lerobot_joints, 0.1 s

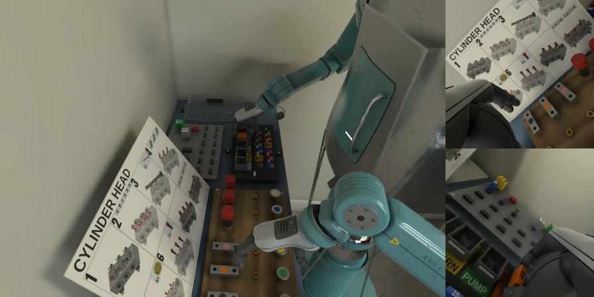R joints -5 43 -30 117 1 -57 51, 365 -255 37, 5 0 -100, 100 -2 5, 10, tips 14 30 124, 15 66 125, 6 45 62. L joints -20 28 1 144 15 -82 22, 304 275 147, -3 0 -100, -100 0 3, 96, tips 15 12 123, 21 -106 124, 4 -106 125. Torso joints 417. Base. Camera 374 547 647, 6 -76 -64, -100 -8 0
{"right_j1.pos": -5.1, "right_j2.pos": 42.6, "right_j3.pos": -30.2, "right_j4.pos": 117.1, "right_j5.pos": 0.7, "right_j6.pos": -57.0, "right_j7.pos": 51.3, "right_grip.pos": 11, "right_thumb_x.pos": 14.2, "right_thumb_y.pos": 30.1, "right_thumb_z.pos": 123.7, "right_index_x.pos": 14.9, "right_index_y.pos": 65.7, "right_index_z.pos": 124.7, "right_middle_x.pos": 6.3, "right_middle_y.pos": 45.5, "right_middle_z.pos": 62.4, "left_j1.pos": -20.2, "left_j2.pos": 28.2, "left_j3.pos": 1.3, "left_j4.pos": 143.8, "left_j5.pos": 15.4, "left_j6.pos": -82.3, "left_j7.pos": 21.9, "left_grip.pos": 100, "left_thumb_x.pos": 15.1, "left_thumb_y.pos": 12.0, "left_thumb_z.pos": 123.1, "left_index_x.pos": 21.2, "left_index_y.pos": -105.7, "left_index_z.pos": 124.2, "left_middle_x.pos": 4.1, "left_middle_y.pos": -106.2, "left_middle_z.pos": 125.3, "t1.pos": 416.8, "forward.pos": 0.0, "left.pos": 0.0, "turn_left.pos": 0.0}

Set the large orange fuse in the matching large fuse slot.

{"right_j1.pos": -4.2, "right_j2.pos": 43.4, "right_j3.pos": -31.2, "right_j4.pos": 117.5, "right_j5.pos": 1.4, "right_j6.pos": -58.3, "right_j7.pos": 52.0, "right_grip.pos": 0, "right_thumb_x.pos": 14.2, "right_thumb_y.pos": 31.1, "right_thumb_z.pos": 123.7, "right_index_x.pos": 14.9, "right_index_y.pos": 64.7, "right_index_z.pos": 124.7, "right_middle_x.pos": 6.3, "right_middle_y.pos": 45.5, "right_middle_z.pos": 62.3, "left_j1.pos": -20.2, "left_j2.pos": 28.2, "left_j3.pos": 1.3, "left_j4.pos": 143.9, "left_j5.pos": 15.4, "left_j6.pos": -82.4, "left_j7.pos": 21.9, "left_grip.pos": 100, "left_thumb_x.pos": 15.1, "left_thumb_y.pos": 12.0, "left_thumb_z.pos": 123.1, "left_index_x.pos": 21.2, "left_index_y.pos": -105.7, "left_index_z.pos": 124.2, "left_middle_x.pos": 4.1, "left_middle_y.pos": -106.2, "left_middle_z.pos": 125.3, "t1.pos": 416.7, "forward.pos": 0.0, "left.pos": 0.1, "turn_left.pos": 0.0}
